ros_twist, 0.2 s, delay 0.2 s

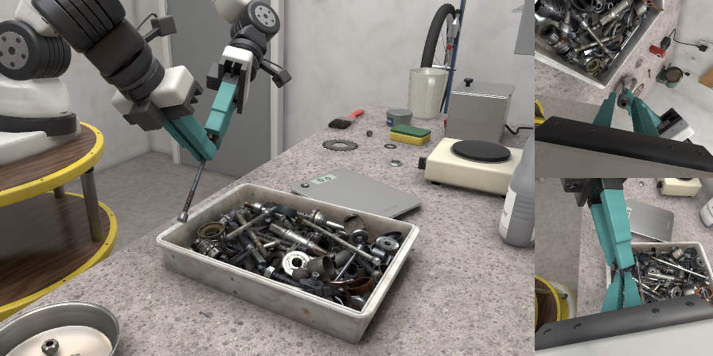R 612 74 170, 15 58 -80, 96 9 25, 6. L 605 110 186, 21 -81 -54, 40 -43 81, 29. Camera 1031 -426 403, -48 78 -40, 85 52 0

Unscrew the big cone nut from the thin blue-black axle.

right_twist: {linear: {x: 0.000, y: 0.000, z: 0.000}, angular: {x: 0.00, y: 0.00, z: 0.00}}
right_gripper: {position: 0.000}
left_twist: {linear: {x: 0.000, y: -0.003, z: -0.001}, angular: {x: 0.44, y: -1.72, z: -1.13}}
left_gripper: {position: 0.029}
